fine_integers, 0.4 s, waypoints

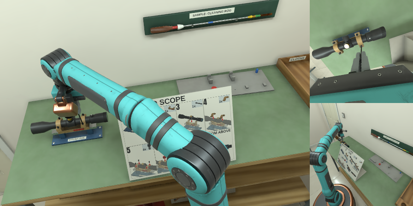R 577 450 1038, 0 0 -100, -9 -100 0, 4. Base. Camera -147 204 1757, 70 -6 -72, -15 -99 -7
57716,45042,103780,-31369,1479,23,357,0,0,0

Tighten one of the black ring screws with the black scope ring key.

57751,45025,103338,-30779,-6282,48,420,-1,-25,-2
